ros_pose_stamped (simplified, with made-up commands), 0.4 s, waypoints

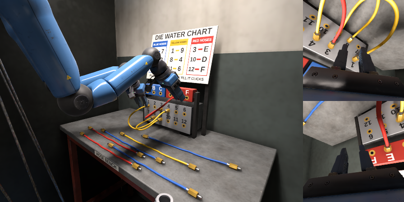R 632 -221 238, 63 -13 -76, 20 98 -1, 30. L 597 12 162, 52 11 -85, -52 83 -21, 30. Base. Camera 82 -714 384, 60 76 -22, 79 -62 1
right_pose: {position: {x: 0.6322, y: -0.2215, z: 0.2381}, orientation: {x: 0.091, y: 0.935, z: -0.038, w: 0.341}}
right_gripper: {position: 0.0300}
left_pose: {position: {x: 0.5969, y: 0.0123, z: 0.1619}, orientation: {x: -0.290, y: 0.916, z: -0.027, w: 0.276}}
left_gripper: {position: 0.0300}
base: {forward: 0.0000, left: 0.0000, turn_left: 0.000}

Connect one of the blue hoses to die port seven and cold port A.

right_pose: {position: {x: 0.5710, y: -0.3148, z: 0.1770}, orientation: {x: 0.289, y: 0.889, z: -0.117, w: 0.336}}
left_pose: {position: {x: 0.5213, y: 0.0101, z: 0.1256}, orientation: {x: -0.476, y: 0.841, z: 0.063, w: 0.248}}
base: {forward: 0.0000, left: 0.0001, turn_left: 0.000}
